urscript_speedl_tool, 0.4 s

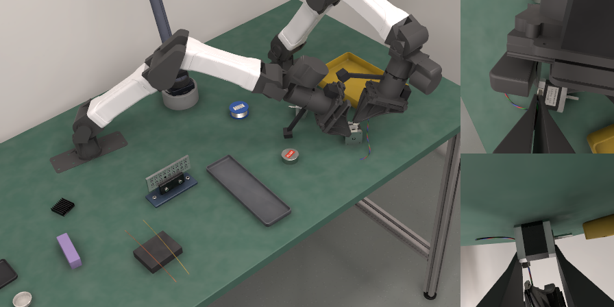R 194 1150 1335, 84 55 7, -8 -1 100, 40. L 219 1105 1318, -36 93 -11, -6 9 99, 4. Camera 1190, -6 67 74, 100 8 0

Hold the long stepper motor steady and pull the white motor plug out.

speedl(in_tool([0.000, 0.000, 0.000, 0.00, 0.00, -0.01]), a=5) # right
rq_move(154) # right
speedl(in_tool([-0.022, 0.008, -0.088, 0.15, -0.31, 0.02]), a=5) # left
rq_move(255) # left
